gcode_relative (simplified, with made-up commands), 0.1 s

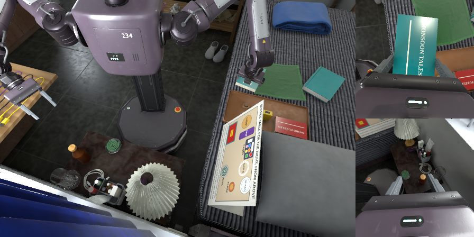R 306 -324 356, 40 58 -71, 82 -57 0, 70. L -8 577 223, -44 24 -87, 48 88 1, 108. Base. Camera 696 237 973, -51 -3 -86, -4 100 -1

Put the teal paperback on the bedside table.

T2 G91 G1 X-9.5 Y-25.8 Z-14.6 A0.1 B-0.1 C6.1 S98.6
